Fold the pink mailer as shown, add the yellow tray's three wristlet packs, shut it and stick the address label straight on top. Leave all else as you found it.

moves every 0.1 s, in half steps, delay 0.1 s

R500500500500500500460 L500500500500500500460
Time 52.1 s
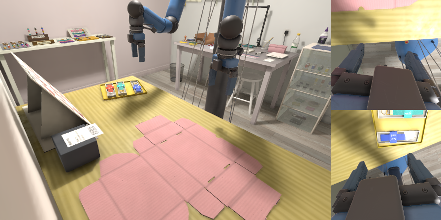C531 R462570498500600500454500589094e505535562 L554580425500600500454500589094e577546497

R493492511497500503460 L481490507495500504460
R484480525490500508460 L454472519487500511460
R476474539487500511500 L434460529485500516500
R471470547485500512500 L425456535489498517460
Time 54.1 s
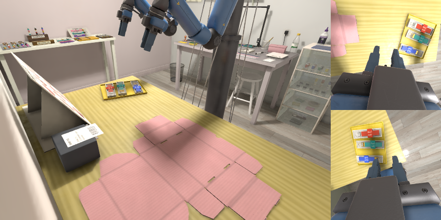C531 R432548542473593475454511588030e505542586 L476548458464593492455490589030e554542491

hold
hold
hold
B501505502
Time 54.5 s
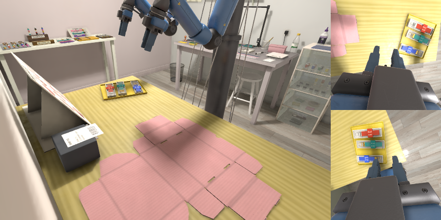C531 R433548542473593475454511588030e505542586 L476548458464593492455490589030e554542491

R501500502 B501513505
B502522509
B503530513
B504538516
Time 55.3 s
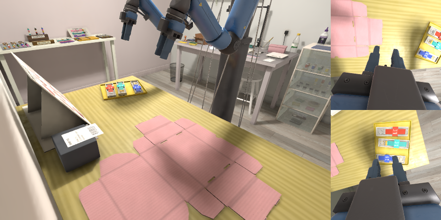C531 R445548506476593473447511584030e513542559 L496548425465593490447490584030e568542467

B505560525
R503498497 B505562526
B505562526
B505561526
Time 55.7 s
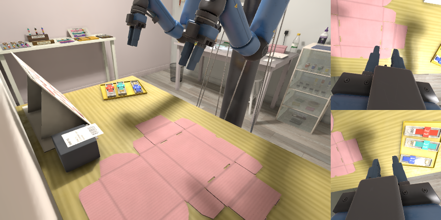C531 R461548470478593471441511580030e523542529 L518548394466593487441490580030e586542442

L500498502 B505559525
B505556523
B505552522
B505546520
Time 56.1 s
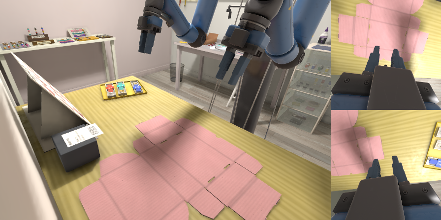C531 R479548438480593470435510575030e537542501 L541548366467593485435489575030e606542419

B504540517
B503533514
B502525511
B502517507
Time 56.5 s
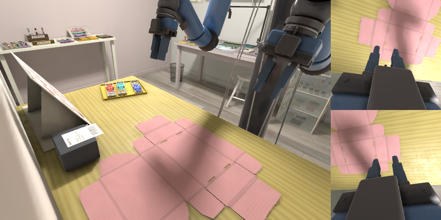C531 R492548417481593469431510572030e547542482 L558548348468593483431489572030e621542404

B501509504
hold
hold
hold
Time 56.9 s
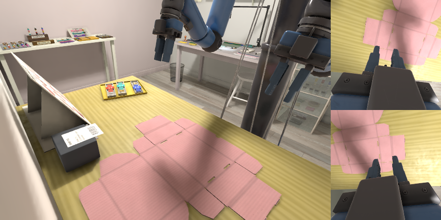C531 R494548413482593468430510571030e550542477 L561548345468593483431489571030e625542400

hold
hold
hold
R502502500 L502504500 B500500500
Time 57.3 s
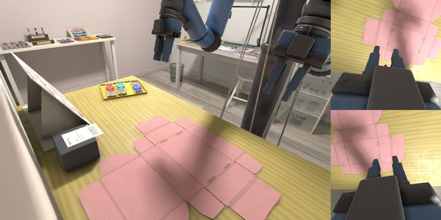C531 R494548414482593468430511571030e550542477 L560548346468593483431490571030e625542400

R500512502e500514500 L500512502e500514500
R498528502e498528498 L498526502e498528498
R498540500e500538500 L498538500e500538500
R500548498e504540504 L500548498e504540504
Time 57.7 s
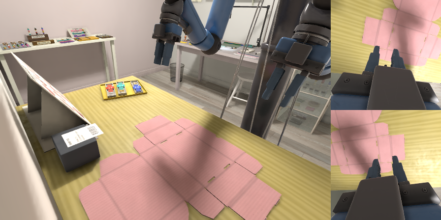C531 R494553414482593468430511571030e550545477 L560553346468593483431490571030e625545400

R502548500e504542504 L502548498e504542504
R502542500e502542502 L502542500e502542502
R500538500e500540500 L500538502e500540500
R498538500e498538498 L498538502e500540500
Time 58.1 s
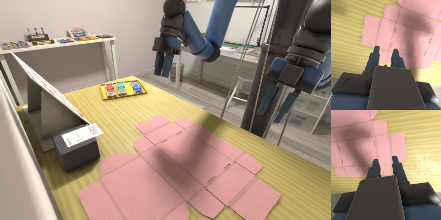C531 R494563414482593468430511571030e551554478 L561563346468593483431490571030e626554401

R498536500e498540498 L500536500e498540498
R500538500e500540500 L500538500e500540498
R502538500e500540500 L500538500e500540500
R502538500e500540500 L500538500e500540500
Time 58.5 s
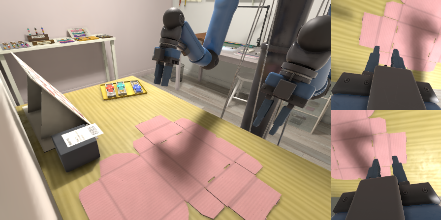C531 R494571414482593468430511571030e551563478 L560571346468593483431490571030e625563401

R500538500e500540500 L500538500e500540500
R500532500e496538496 L500532500e498538498
R500520502e494532494 L500520500e494532494
hold
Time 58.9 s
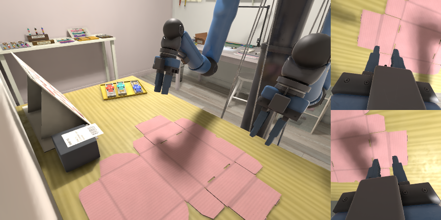C531 R494580414482593468430511571030e550572478 L560580346468593483431490571030e625572400

R500500500
L502500502
hold
hold
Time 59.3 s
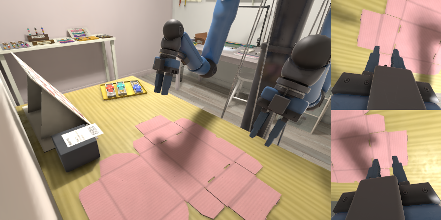C531 R494580414482593468430511571030e550574477 L560580346468593483431490571030e625574400

E496500
E479500
E450500
E417500
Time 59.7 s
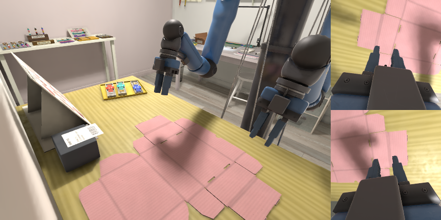C531 R494580414482593468430511571030e550574477 L560580346468593483431490571030e625574400

E388501
E369501
E363501
E370501
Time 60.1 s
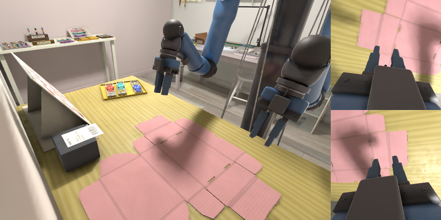C531 R494580414482593468430511571030e550574477 L560580346468593483431490571030e625574400

E391501
L500500500 E422500
hold
hold
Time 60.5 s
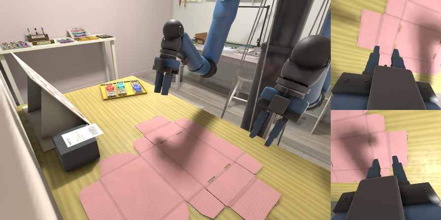C531 R494580414482593468430511571030e550574477 L560580346468593483431490571030e625574400

hold
hold
hold
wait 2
R484514483501502498500 L481514481501502498500
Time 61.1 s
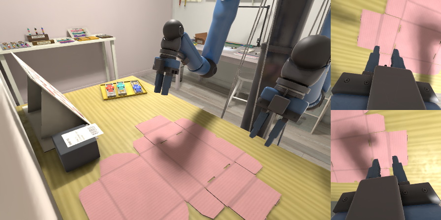C531 R494580414482593468430511571030e550574477 L560580346468593483431490571030e625574400

R467530463504502497500 L459530461502504496500
R455544448504502497500 L443542448505504496500
R450554440504502497500 L435552439505504496500
R448560439504504497500 L432558436502504496500
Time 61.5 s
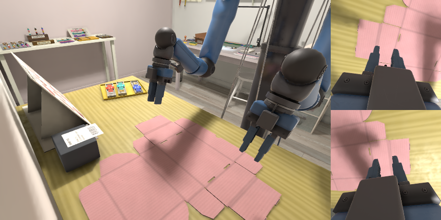C531 R486588405483594471432510572030e546572473 L551587337471594486432490573030e620571395

R450564440504504497500 L433564438501504498500
R455570448502502496500 L438568446501502498500
R462572456502502496500 L446572452502502496500
R473568470504504497500 L462572465502504496500
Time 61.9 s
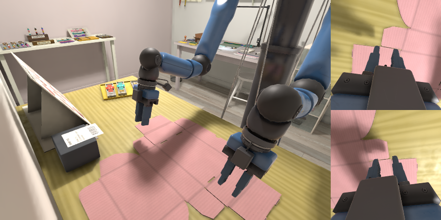C531 R476603393486596474434510574030e539567465 L536603324473596488434490574030e610564386

R485560481 L479564480501504498500
R495534493500502500500 L493536492
R500508500 L499508497500500500500
hold
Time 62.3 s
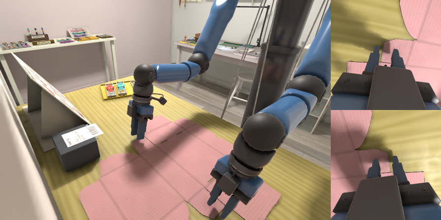C531 R473614389487596476435510576030e536564461 L532614320474596490435490575030e605559381

hold
R501514498 L499514502
R503528495 L496528503
R511520488 L490520511
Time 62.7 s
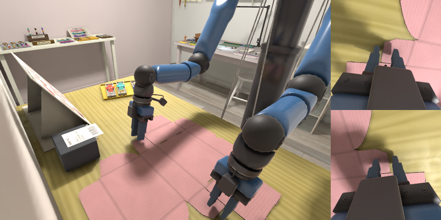C531 R473616389486596476435510576030e536564461 L532616320475596490435490575030e605559381

R515504483 L485504519
R512498486 L487498516
R506494492 L492494507
R506484492 L492484507
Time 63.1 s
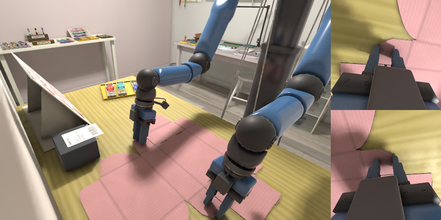C531 R475617387486596477436509576031e536564460 L530617322475596489435492575031e604559382

R509472491497498496500 L493472510504502505500
R511460488494498495500 L490462515506502505500
R516454481490500493500 L485456519508500506500
R522454475490500493500 L478456525508500506500
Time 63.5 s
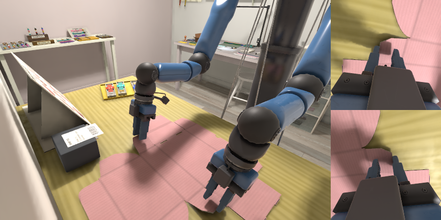C531 R475610386487596475435511575031e536563459 L529610323474596491435489575031e604559382

R521470477492500494500 L479470523508500506500
R496520503493500492500 L502520496510500507500
R473566531491500491500 L525566468511500510500
R477562527491500491500 L523564473512500508500
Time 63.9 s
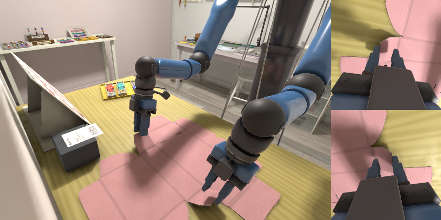C531 R476608386491595470436517575031e535563459 L529608323470595496436483575030e604559381

R490528511492500494500 L508528488508500506500
R506498492493500496500 L494496508504500505500
R522482480494500495500 L484480523506500505500
R524464474492500494500 L478464529507500508500
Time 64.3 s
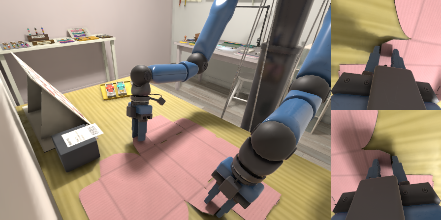C531 R475614386495594465437524574031e535564463 L530614322466594501437476573030e606559379

R530456468491498491500 L474458534509500509500
R537466458497498496500 L465468542505502503500
R537476454504500502500 L462482543495502493500
R535476458504500502500 L470490532475500478500
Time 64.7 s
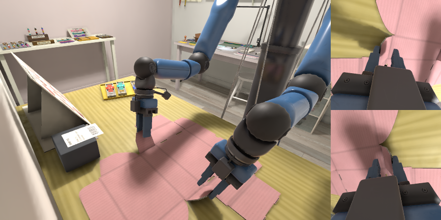C531 R481605380497593463437527573031e535563460 L524605329464593503437473573030e605559380

R531480466 L482500522461500466470
R518488482 L491500513472500476500
R505494494
L503500499498500499500
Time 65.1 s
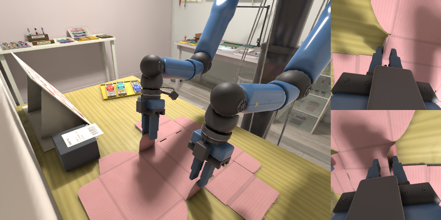C531 R486602374497593464437526573031e537562456 L521605333480597484435500576012e598558387

L501500498
hold
R503500499 L500500500
R514508487501500503500
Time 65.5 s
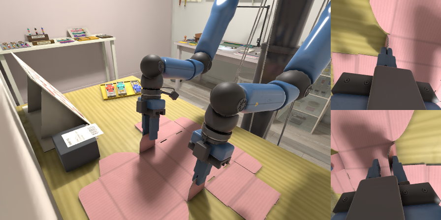C531 R486602373497593464437526573031e537562456 L521605333480597483435500576002e598558387

R526516471
R530524464494500495500
R528534467487500486500
R521540477488500489500
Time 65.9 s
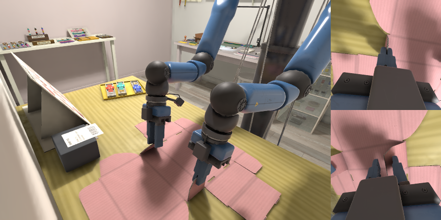C531 R491606367499592461438530573030e539561454 L521605333480597484435500576002e598558387

R514540487
R509534491
R505526496 L500500500500500500528
R504514497
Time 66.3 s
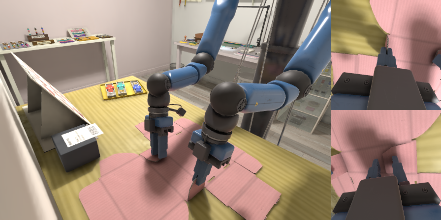C531 R494613364502591458439535571030e539562454 L521605333480597483435500576002e598558387

hold
hold
hold
hold
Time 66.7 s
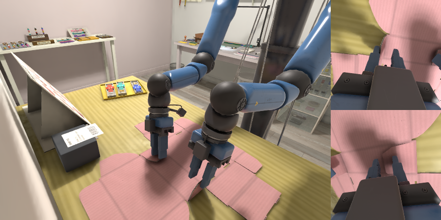C531 R494613364501591458439534571030e539562454 L521604333480597483435500576030e598558387

L495500502504500502500
L477498522520500517500
L460500542537500533500
L462516543536500530500
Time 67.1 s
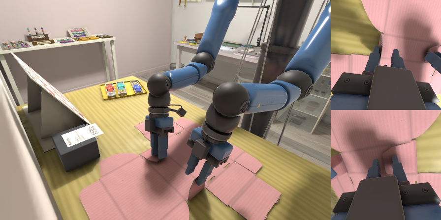C531 R494613364501591458439534571030e539562454 L518604337471596493436486575030e598558387

L468532535526500520500
L478540525512500511500
L485540517
L491536509
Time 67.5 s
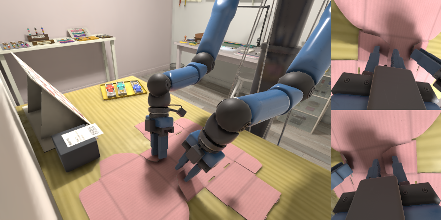C531 R494613364501591458439534571030e539562454 L512609344459591508439466571030e600559386

L494528503
L497518501
R503506499 L499508502
R506470505 L507472504
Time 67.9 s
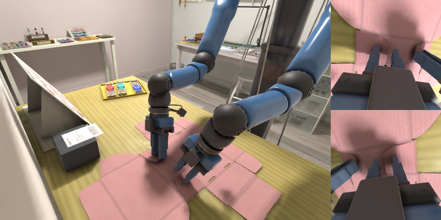C531 R494613364501591458439534571030e539561454 L511613345459591508439466572030e600559387

R510428519 L520430506
R520410544500500500500 L546412510500500500500
R531422570504500502500 L573422520498500499500
R536448588506500505500 L590446522494500495500
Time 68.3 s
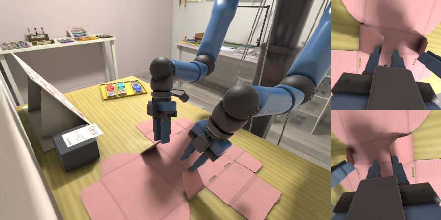C531 R497600371501591458439534571030e541564457 L518600347459591508439466571030e603562388

R535474597510500507500 L600472520491500491500
R534496601512500508500 L604494517490500488500
R534508601512500508500 L606508517490500488500
R531518601513500509500 L606518517489500490500
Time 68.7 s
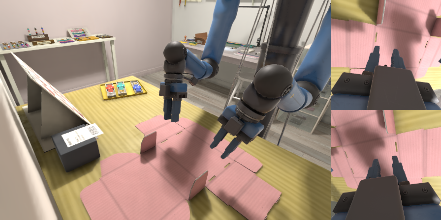C531 R504594389496593463437526573030e550572469 L537595351464593502437474573030e616570396

R531526601513500509500 L604526516488500489500
R530536599512500508500 L602536512488500489500
R525548592512500508500 L596546511489500490500
R519564577508500506500 L581564508493500492500
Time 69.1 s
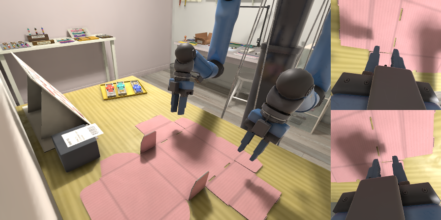C531 R512602414489596472436514575030e561577485 L562602354471596493436486575030e631576407

R514572561504500505500 L561572504496500495500
R508548533504500502500 L533548501
R502516510 L511516501
hold
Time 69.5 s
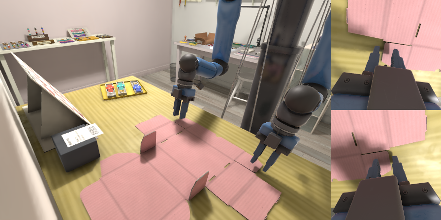C531 R514613424487596476435510575030e571579498 L573613355474596490435490576030e642578416

hold
hold
L500498500
hold
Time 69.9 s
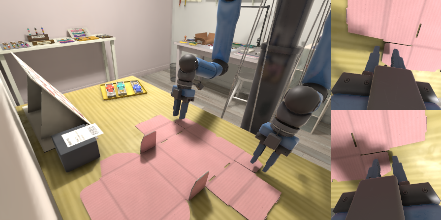C531 R514613424487596476435510575030e571579498 L573613355474596490435490576030e642579416

L500498500
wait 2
L501500503
R502502501 L503504508
R502514501 L503516508
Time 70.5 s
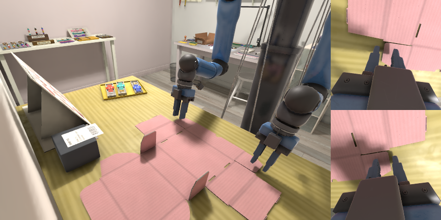C531 R514613424487596476435510575030e571579498 L573613355474596490435490576030e642578416

R504526502 L500524504
R510518494 L490516511
R517504484 L484504519
R512500486 L488498514
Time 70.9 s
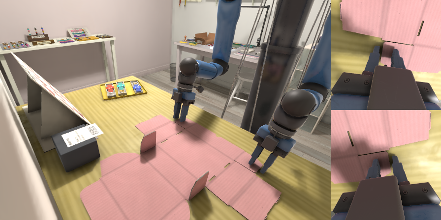C531 R515617424487596476435510576030e571579499 L573617357474596490435490576030e643579418

R506494492 L495492506
R506484492496498498500 L495482506
R507472490495498497500 L492472507505500503500
R511462488494500495500 L488464514506500505500
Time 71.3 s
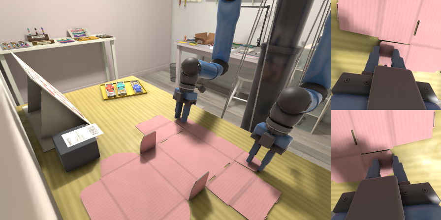C531 R516616423486596477435508576031e571579498 L572616358475596489435492575031e643579418

R516454481490500493500 L484456519508500506500
R520456474490500493500 L478458525510500507500
R519470476493500492500 L480472521508500506500
R496520503491498491500 L505520496510502507500
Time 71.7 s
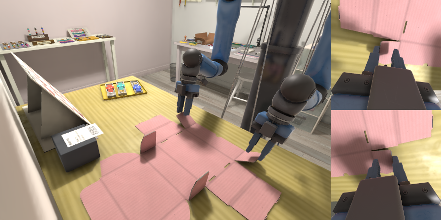C531 R518606421488596473435513575031e569579496 L569605361472596492435487575030e640578415

R474566529489498490500 L527564469512500511500
R478560525491500491500 L523560473511500510500
R490526511494502495500 L508528488506500505500
R506500492493500496500 L494500508504500505500
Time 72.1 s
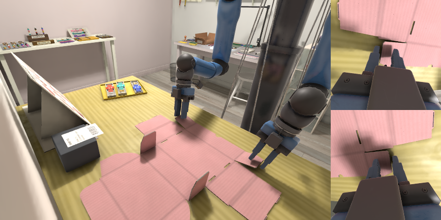C531 R515614424494595468436521574030e572579499 L572613357467594499436479574030e642579416

R520482479492500494500 L481482524506500505500
R524466474492500494500 L478466529508500506500
R527456469490500493500 L474458534512500508500
R535466459496500495500 L465468541505502503500
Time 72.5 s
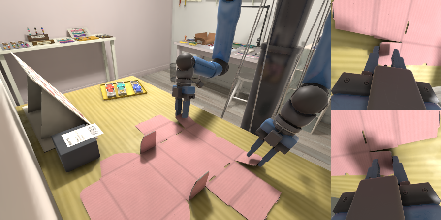C531 R517610421497593464437526573032e571579498 L570609360464593501437474573031e642578416

R537474454504500502500 L464478540494500495500
R535474458 L471488530475500478500
R531480466 L483498520461500466470
R519488481500500500500 L492500512472500476500
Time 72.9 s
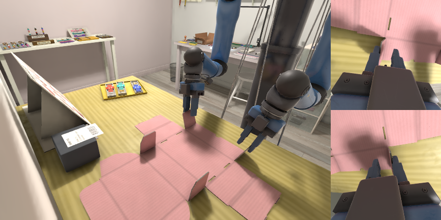C531 R525603412497593464437526573031e568579495 L564604368470595495435484574030e640578415

hold
hold
hold
hold
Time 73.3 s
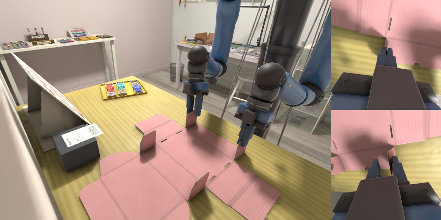C531 R527602410497593464437526573031e568579493 L562604369481597483434500575002e638578416

R502500496
R513508484502500501500
R525516470
R529526465492500494500
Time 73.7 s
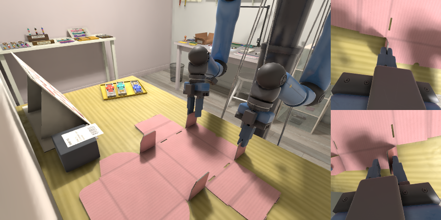C531 R529602408496593465437525573031e568579493 L562604369480597483434500575002e638578416

R528534467484500487500
R521538477489500490500
R515538485
R509534491498500499500
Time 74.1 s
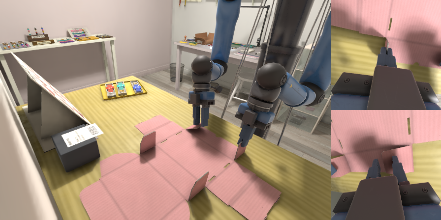C531 R534609401502591459439534571030e568579494 L563604369480597483434499575002e638578416

R505526496 L500500500500500500528
R504516497
hold
L497500501
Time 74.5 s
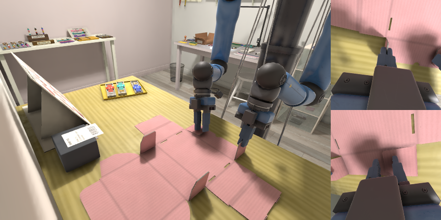C531 R535613400502591458439534571030e569578495 L563604369481597483434500575002e638578415

hold
hold
hold
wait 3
L498502495
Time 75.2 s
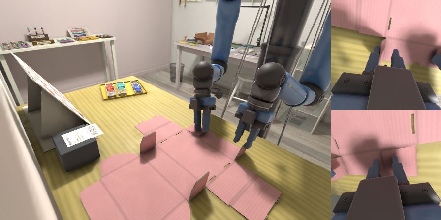C531 R535613400501591458439534571030e569579494 L562604369480597483434500575030e638578416

hold
hold
hold
L476498524520500517500
L457500548539500534500
